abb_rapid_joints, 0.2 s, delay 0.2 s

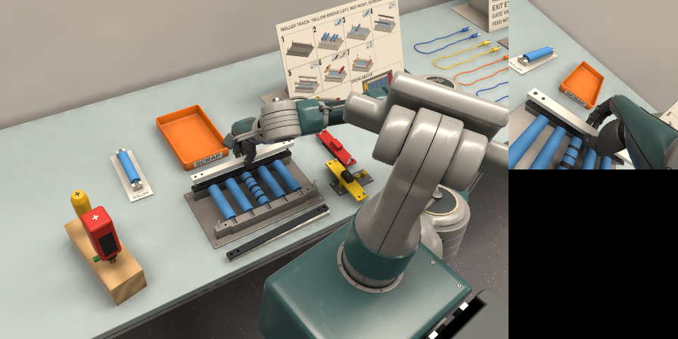R joints 80 59 -86 127 47 -82 79, 496 -158 88, 0 0 -100, 99 -14 0, 11, tips 16 32 124, 24 58 126, 7 58 126, -10 43 56, -22 41 51. Torso joints 681. Base. Camera -61 294 865, 50 -43 -75, -61 -79 6
MoveAbsJ [79.7,58.6,-85.6,127.1,46.7,-81.7,79.1], vmax, fine, tool0;
g_MoveTo 10.8;
Set_thumb [15.7,31.7,124.1];
Set_index [23.7,57.6,125.8];
Set_middle [6.7,57.6,125.7];
Set_ring [-10.1,42.6,55.5];
Set_little [-22.0,41.5,50.5];
Set_torso [680.8];
Set_base [0.0,0.0,0.0];

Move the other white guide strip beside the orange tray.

MoveAbsJ [78.3,61.5,-84.4,127.6,47.0,-76.8,79.8], vmax, fine, tool0;
g_MoveTo 0.0;
Set_thumb [17.5,49.7,118.1];
Set_index [21.9,48.0,122.5];
Set_middle [5.4,48.2,121.5];
Set_ring [-10.5,42.0,55.9];
Set_little [-21.7,41.4,50.5];
